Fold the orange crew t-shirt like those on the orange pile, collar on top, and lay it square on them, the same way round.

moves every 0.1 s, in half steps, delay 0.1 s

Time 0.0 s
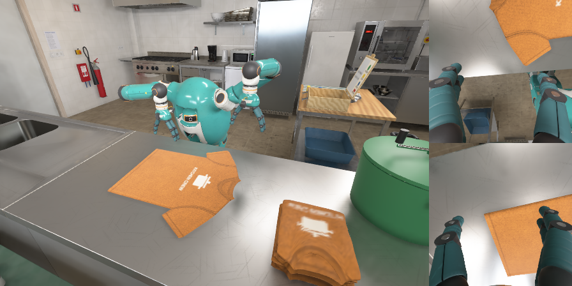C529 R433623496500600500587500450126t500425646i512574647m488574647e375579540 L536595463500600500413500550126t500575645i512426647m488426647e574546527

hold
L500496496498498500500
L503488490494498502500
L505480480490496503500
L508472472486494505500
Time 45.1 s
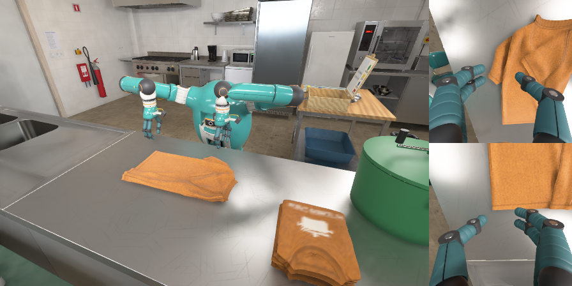C529 R424615482500600500466500406047t500468645i512532646m488532646e379567540 L507613456500600500453500412051t500534645i512466646m488466646e582563463

R503536514t500504500i500497500m500497500 L494530524500512500500t500496500i500503500m500503500
R503538514t500501500m500497500 L495532521500510500500t500499500i500501500m500501500
R502538512t500504500i500497500m500497500 L494534519500510500500i500502500m500502500
R501540510t500501500e494508508 L495534517500512500500t500499500e497504497
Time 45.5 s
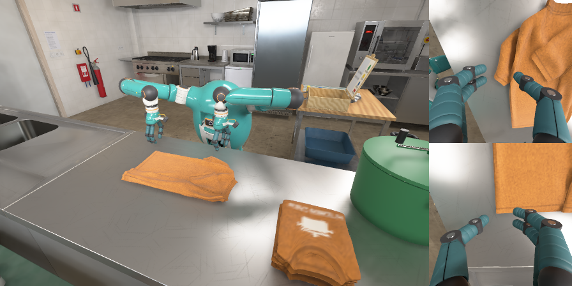C529 R424623486499600500466500406040t500471645i512529646m488529646e377570542 L506620461500600500446500416046t500532646i512468647m488468647e581566462

R501538508t500504500i500498500m500498500 L498532513500512500500t500500499e497508497
R502534506t500500501 L499528509500508500500t500499500e499510496
R501528504t500503500i500498500m500498500 L498526507500506500500i500501500m500501500
R501518502t500499500i500499500m500499500 L499516503500504500500
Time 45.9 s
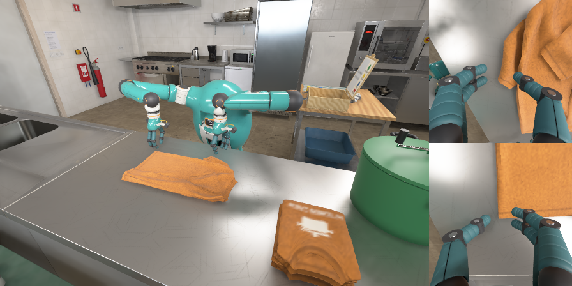C529 R425632487500600500466500406036t500474646i512527646m488526646e376572543 L506627464500600500440500420045t500531645i512469647m488469647e580568462

R500512500 L501508502
R500504500 L500502500
hold
hold
R497508499498500501500 L501514496498502501500t500495500i500504500m500504500
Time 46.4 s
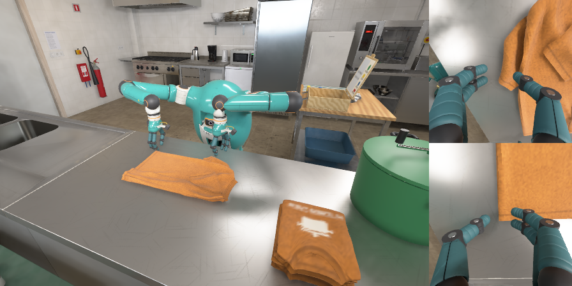C529 R425634487500600500466500406036t500473645i512526646m488526646e376573543 L506628464500600500439500421044t500531646i512470647m488470647e580569461

R497516499496500499500 L502530493494502502500i500505500m500505500
R497520499496500499500 L502532493494500502500t500497500i500502500m500502500
R497518499496500501500 L500526494494500502500t500491498i500507499m500507499
R499514498496498501500 L501524496t500499500i500502500m500502500
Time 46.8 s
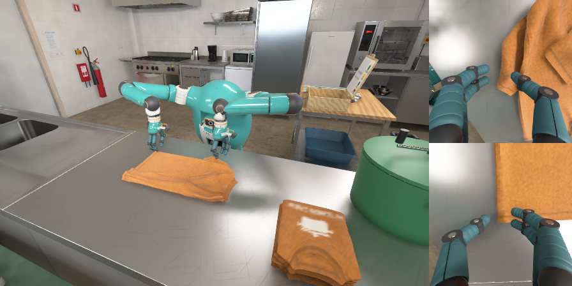C529 R424636487499600498466498406036t500473645i512526646m488526646e375574544 L506633463499600497438497421036t500526646i512473647m488473647e581571461

R499512498 L501522497496500501500t500501500i500501500
R500510500498500501500 L501518497
R500510500496500501500 L500514500496500501500
R500508500 L500512500
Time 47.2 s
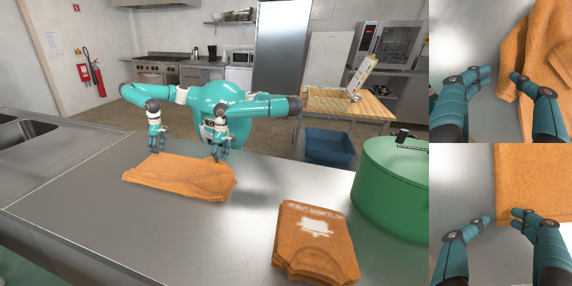C529 R424639487499600496467495406036t500473645i512526646m488526646e375575544 L506638462498600494438494421032t500525645i512476647m488476647e581573460

R500506500498500501500 L500512500498500501500
R500506500 L500510500
L500506500498500501500
R500506500
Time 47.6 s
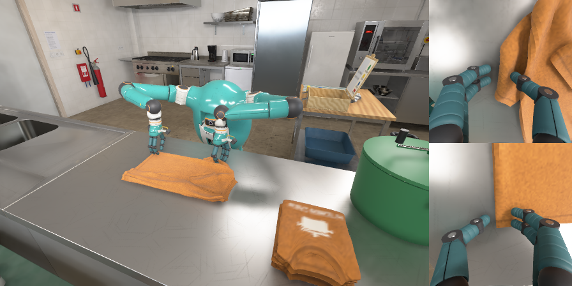C529 R424640487498600494467494406035t500473645i512526646m488526646e375576545 L506641462498600493438493422033t500526645i512475647m488476647e581574460

L499504498
Lm500499500
hold
Rt500498501 Lm500499501
hold
Ri500501500 Lm500498501
Rt500503500i500498500m500497500 Lt500497499i500503499m500501500
Rt500508498i500494499m500494499 Lt500493498i500506499m500504499
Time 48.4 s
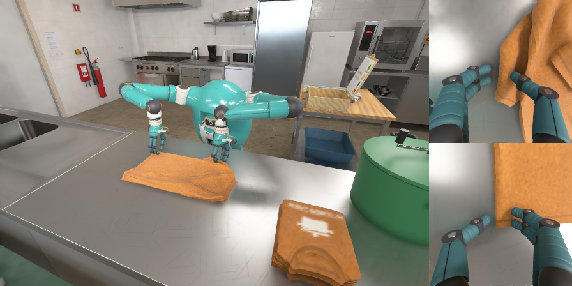C529 R424641487498600494467494406035t500474645i512526646m488526646e375576544 L506641462497600492438492422033t500526645i512475646m488475646e581574460

Rt500513497i500490498m500491498 Lt500489497i500508498m500507498
Rt500510497i500492498 Li500507498m500508498
Rt500507499i500493499m500493499 Lt500491497i500507498m500508498
Rt500492503i500505502m500505502 Lt500506503i500496502m500497502
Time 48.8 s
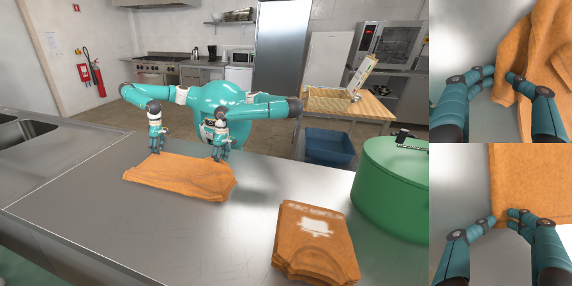C529 R424641487498600494467494406016t500485642i512518644m488517645e375576544 L506641462497600492438492422016t500516643i512483644m488482644e581574460

Rt500494503i500505502m500505502 Lt500507503i500495502
Rt500493502i500505502m500506502 Lt500503502i500498501m500498501
Rt500497501m500502501 Lt500495499i500504499m500502500
Rt500502500i500497500m500497500 Lt500490497i500508498m500506499
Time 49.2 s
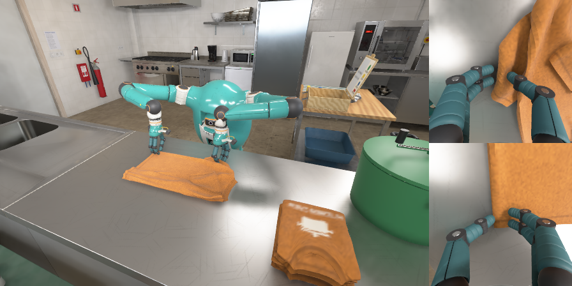C529 R424641487498600494467493406022t500481644i512521646m488521646e375576545 L506641462497600492438492422021t500519645i512481646m488481645e581574460

Rt500507498i500493498m500493498 Lt500489496i500509498m500508498
Rt500511496i500490497m500490497 Lt500493498
Rt500512496i500490497m500490497 Li500503500m500503500
Rt500510497i500492498m500492498 Lt500500502i500500501
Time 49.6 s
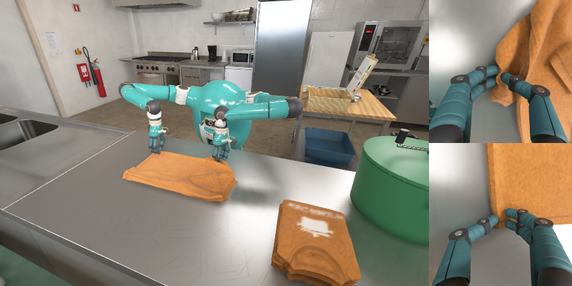C529 R424641487498600494467493406007t500489642i512514644m488513644e375576545 L506641462497600492438492422002t500509642i512490644m488488644e581574460

Ri500494499m500494499 Lt500501501i500500501
Rt500503500
Rt500501501i500498500m500498500 Lt500499500i500502500m500501500
Rt500500501m500498500 Lt500498500m500502500
Rt500502500i500497500m500497500 Lt500496499i500504499m500504499
Lt500491496i500508497m500508497
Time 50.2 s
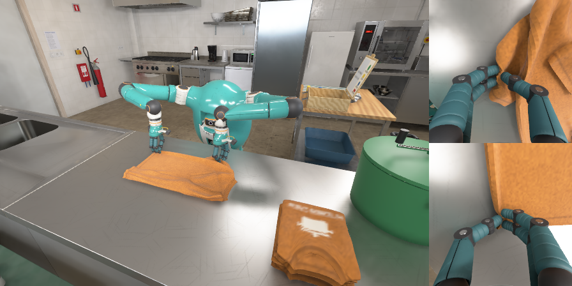C529 R424641487498600494467493406000t500495642i512509644m488508644e375576545 L506641462497600492438492422001t500508643i512490645m488490645e581574460

Rt500505499i500495499m500495499 Lt500489495i500509496m500509497
Rt500508496i500493497m500492497 Lt500488495i500510496m500509497
Rt500511495i500490496m500490496 Lt500486493i500511495m500511496
Rt500514492i500487494m500487494 Lt500485492i500513495m500512495
Rt500515492m500487494 Lt500484491i500514494m500513494
Rm500487494
Lm500513494
hold
Ri500487495
hold
hold
Rt500515492i500487494m500486494
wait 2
R498500501 L502496506500498500500
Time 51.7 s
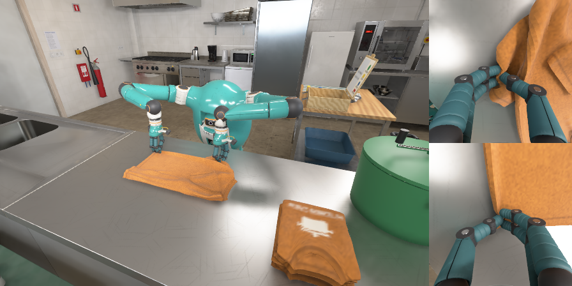C529 R424641487498600494467493406000t500496642i512506645m488507645e375576544 L506641462497600492438492422000t500506643i512493645m488492644e581574460

R498498501 L503490509
R499494498t500516491 L505482513500496500500
R499490498 L505476515502496499500
R499488498502500499500m500486493 L508472516502496499500
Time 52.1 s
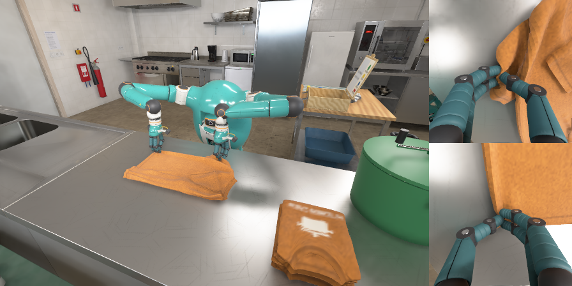C529 R424640487498600494467494406000t500497642i512506645m488506645e375576545 L507638464497600492440492420000t500506643i512493645m488492644e582573460

R499486496i500486494 L507468514504494499500
R499486496502500499500 L504464511504492501500
R499488496 L503464508502492499500
R498488494502500499500 L501466504502494499500e498478507
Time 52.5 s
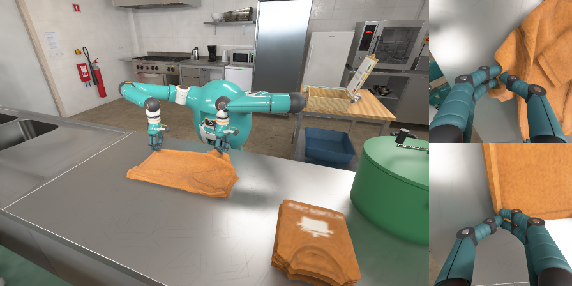C529 R424637486498600495467495406000t500497643i512506645m488506645e375575544 L508631467498600494444494417000t500506643i512493645m488492645e583570462

R498488494m500485493 L500466500504494499500
R498488494502500499500 L500468494504494499500
R495490493 L499470492504494499500
R495490493502500499500 L496470489502494499500
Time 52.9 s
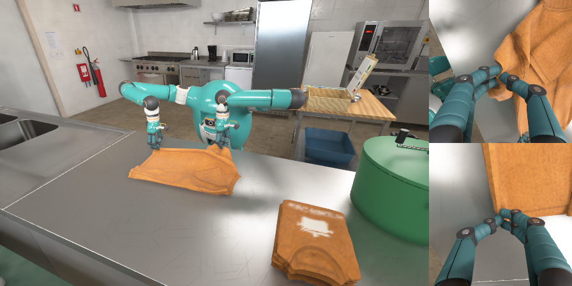C529 R423634485499600496467496406000t500496643i512506645m488506645e376574544 L508624467499600496448496415000t500506643i512493645m488492645e583566463

R497490492i500486493 L495470485502494499500
R497490492502500499500 L493472481502494499500
R497492491 L493474479502492499500
R497492491502500499500 L492478477502492499500
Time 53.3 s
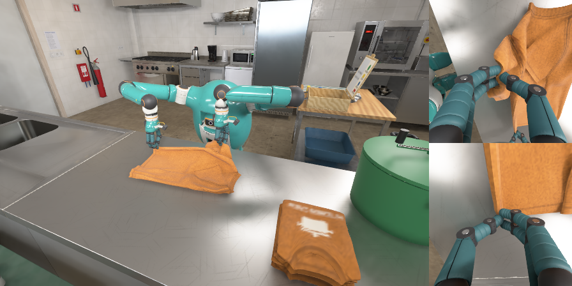C529 R422632483500600498467498406000t500496643i512506645m488506645e376573543 L507617463500600498452498412000t500506643i512493645m488492645e582564463

R497492491 L491480476502494499500
R497494491503500501500 L491484476502496499500
R497496492 L494488479502496499500
R496498495502500499500 L496494482500496500500
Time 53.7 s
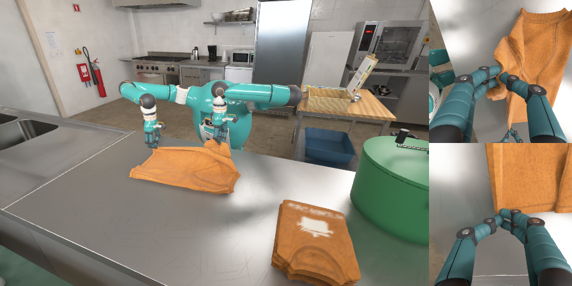C529 R422631481499600499467499406000t500496643i512506645m488506645e377573541 L505613458500600500456500410000t500506643i512493645m488492645e579563463

R497498497 L496496489500496500500
hold
Lt500484491
hold
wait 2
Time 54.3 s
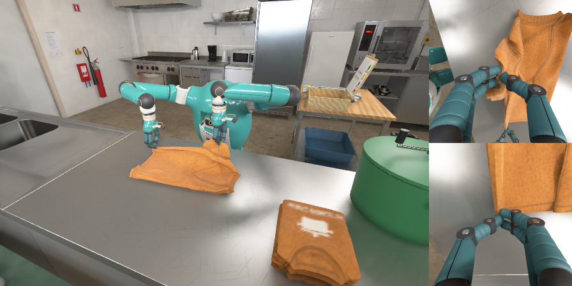C529 R421630481500600500467500406000t500496643i512506645m488506645e377573540 L504612456500600500458500409000t500506643i512493645m488492645e578563462

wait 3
R499500498502500499500 L498502494
R498500494 L496504489502498499500
R497502492504500499500 L497508484504496499500
R499502490506500498500 L495510480504494499500
R498502488508500497500 L493512475506494498500
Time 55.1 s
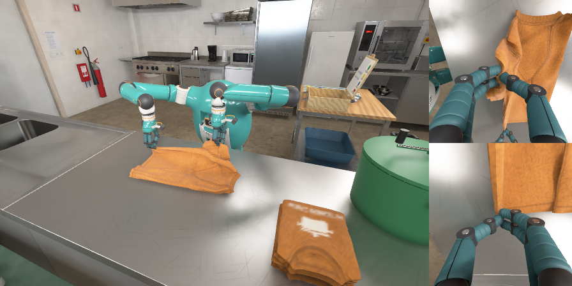C529 R421631480501600502467502406000t500496643i512506645m488506645e378574539 L504613454501600501459501409000t500506643i512493645m488492645e577564462

R496502489509498497500 L490514472505494496500
R496504489509498497500 L490516472505492496500
R497504486509500497500 L492518471506490498500
R497504486509498497500 L492518471506492498500
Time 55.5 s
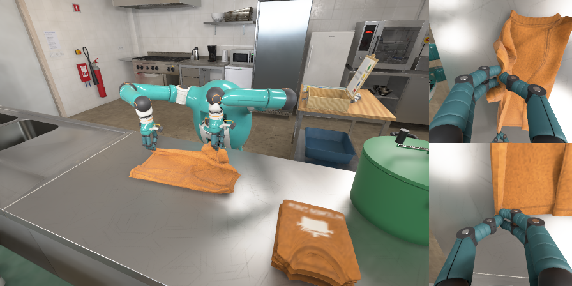C529 R420631477503600508468509406000t500496643i512506645m488506645e380575536 L502616448503600506464506407000t500506643i512493645m488492645e573566460

R497504486509498497500 L492520471505492496500
R495506487509498497500 L490520472505492496500t500484491e479506495
R495508487509500497500e511502483 L491520474505492496500
R498506488509500497500 L493520475505492496500
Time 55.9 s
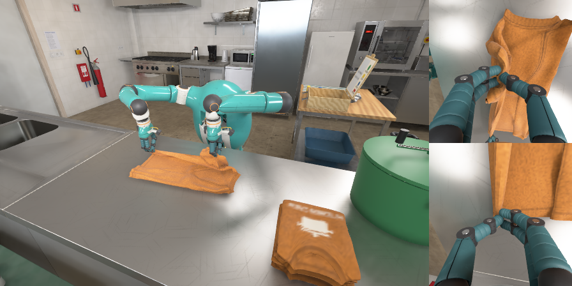C529 R420632474506599516469517406000t500497643i512506645m488506645e382576531 L500621442505599511471512405000t500506643i512493645m488492645e568568459

R498504488508498497500 L494522477506492498500m500514494
R496510489509498497500 L494526477506492498500
R495510487509498497500 L494526477505492496500
R495510487509498497500 L494526477505492496500
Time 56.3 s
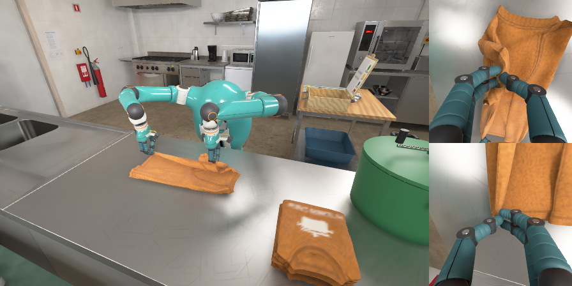C529 R419634472509597523470524408000t500497643i512506645m488506645e385577527 L498625437506599516477517404000t500506643i512493645m488492645e563571457

R496510489509500497500 L494526479506492498500
R499510490509500497500 L495526480506492498500
R499510490508498497500 L493526481505492496500
R497510491508498497500 L495522485503492497500
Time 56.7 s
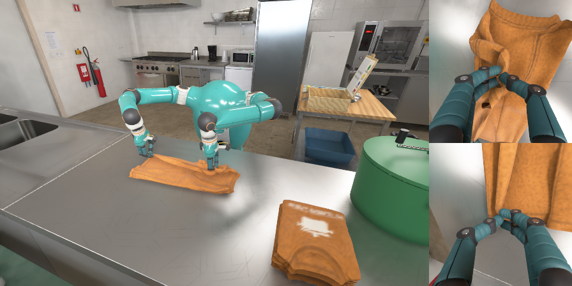C529 R418636469511595530472532410000t500497643i512506645m488506645e388580522 L497631432508598521483522404000t500506643i512493645m488492645e558575456

R497508492506500498500 L498520488503494497500
R500506494504500499500 L499516490502496499500
R499504496504500499500t500516491 L498510494502498499500
L499504496
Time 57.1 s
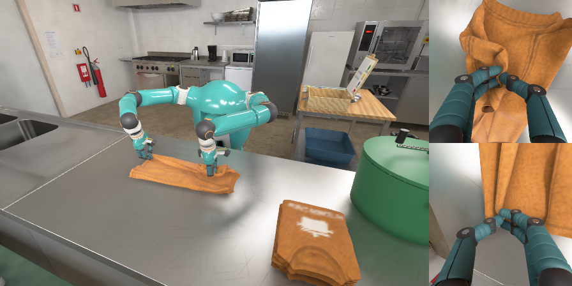C529 R418637468513593534473536411000t500497643i512506645m488506645e391582519 L496636429509597524488525404000t500506643i512493645m488492645e554578456

hold
hold
hold
L500500500500498500500
hold
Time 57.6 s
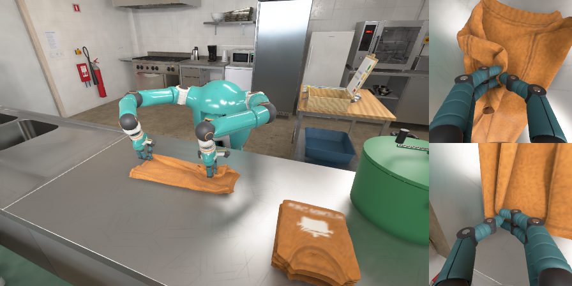C529 R418638468513593535473537411000t500497643i512506645m488506645e391582519 L496636429509597524489525404000t500506643i512493645m488492645e553579456

hold
hold
R499500496 L501498497
R498498494t500510495i500491496m500490496 L501498496t500490495i500509496m500509496
R498498494t500497500i500501499m500501499 L498498494t500502500i500498500m500499500
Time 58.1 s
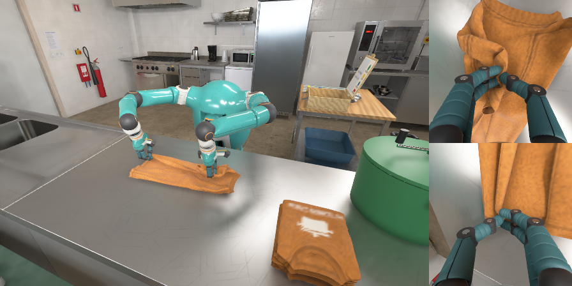C529 R418638467513593535473537411000t500497643i512506645m488506645e391582519 L496636429509597524489525404000t500506643i512493645m488492645e553579456

R499498496t500491502i500506501m500506501 L496498495t500510503i500493502m500494502
R499498496t500483503i500513501m500512501 L498496494t500517503i500486502m500487502
R498496494t500489503i500508502m500508502 L498496494t500511502i500492501m500492501
R498496494t500489501i500510501m500510501 L498498494t500511500i500489500m500489500
